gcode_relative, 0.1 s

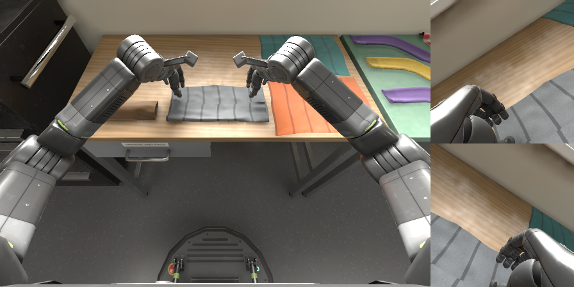R 597 -116 826, 4 14 -99, 100 0 4, 26, tips 15 26 124, 21 67 125, 4 67 125, -13 68 122, -28 70 109. L 599 115 825, 3 -14 -99, -100 0 -3, 26, tips 15 -26 124, 21 -67 125, 4 -67 125, -13 -68 121, -28 -70 109. Base. Head 0 52. Camera 133 0 1271, 50 0 -86, 0 -100 0

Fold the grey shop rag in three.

T1 G91 G1 X-2.5 Y0.0 Z-0.1 A0.0 B0.0 C0.0 S40.2
T1 M100 (thumb) -0.1 -5.9 0.0
T1 M100 (index) 0.0 6.0 0.0
T1 M100 (middle) 0.0 6.0 0.0
T1 M100 (ring) 0.0 5.5 0.0
T1 M100 (little) 0.0 5.4 0.0
T2 G91 G1 X-2.5 Y0.0 Z-0.1 A0.0 B0.0 C0.0 S41.0
T2 M100 (thumb) -0.1 5.9 0.0
T2 M100 (index) 0.0 -6.0 0.0
T2 M100 (middle) 0.0 -6.0 0.0
T2 M100 (ring) 0.0 -6.0 0.0
T2 M100 (little) 0.0 -5.9 0.0
